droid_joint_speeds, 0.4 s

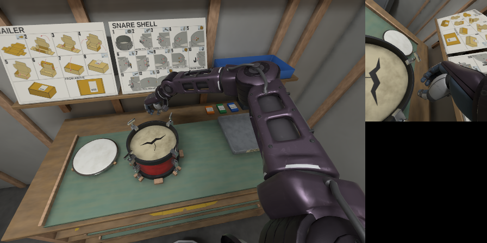R joints 97 33 -116 77 98 -31 -11, 627 -102 255, 14 -9 -99, 64 77 2, 17, tips 13 25 105, 20 54 105, 5 54 106, -9 34 53, -19 33 47. Torso joints 831. Base. Head -22 46. Camera 126 -33 703, 64 -26 -72, -37 -93 0

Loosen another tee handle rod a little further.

[0.13, -0.75, -0.32, -0.21, -0.82, -0.14, 1.61, 0.79, 0.000, 0.000, 0.000, 0.000, 0.000, 0.000, 0.000, 0.000, 0.000, 0.000, 0.000, 0.003, 0.002, -0.001, 0.003, -0.002, 0.000, 0.000, 0.000, 0.00, 0.00]
